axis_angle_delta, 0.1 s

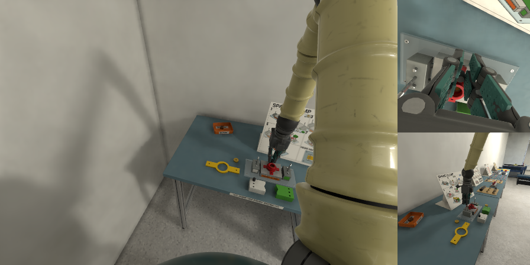R 498 -612 75, 0 -1 -100, -65 -76 0, 12. Base. Camera 129 -34 698, 72 -30 -63, -39 -92 0

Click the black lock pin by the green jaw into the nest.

position: 0.0 0.1 -0.9; rotation: 0.92 0.03 -0.39 0.2; gripper: 0.3
base: 0.0 0.0 0.0
